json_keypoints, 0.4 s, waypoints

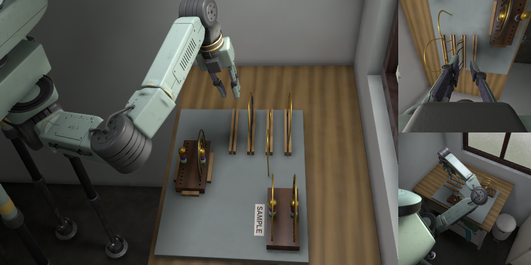R 616 292 226, 22 7 -97, -92 -32 -23, 24. Base. Camera 1046 -574 1126, -36 57 -74, 90 43 -10
{"arm": {"points": [589.2, 283.2, 342.7, 636.2, 298.9, 231.2, 595.7, 284.9, 220.9]}, "base": [0.0, 0.0, 0.000]}

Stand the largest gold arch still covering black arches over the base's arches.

{"arm": {"points": [615.9, 331.8, 312.9, 663.7, 348.1, 201.8, 623.3, 334.2, 191.2]}, "base": [0.0, -0.3, 0.000]}
